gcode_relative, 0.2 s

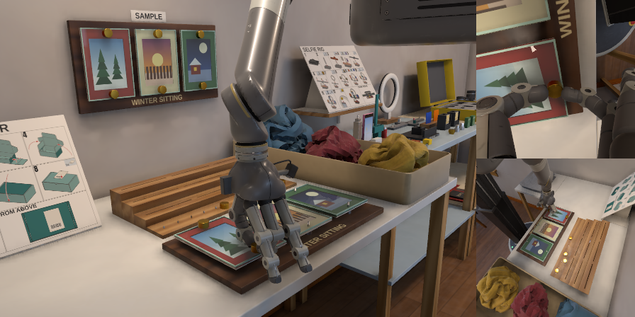R 350 51 41, -5 3 -100, -87 50 6, 18, tips 0 -23 157, 30 108 170, 0 18 158, -30 103 172. Camera 16 666 401, 50 -83 -25, -86 -51 -3

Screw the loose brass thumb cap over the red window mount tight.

G91 G1 X0.1 Y0.1 Z2.1 A0.0 B0.0 C0.0 S2.8
M100 (thumb) 0.0 -9.9 4.7
M100 (middle) 0.0 14.5 8.9
M100 (ring) 0.0 5.3 -2.9
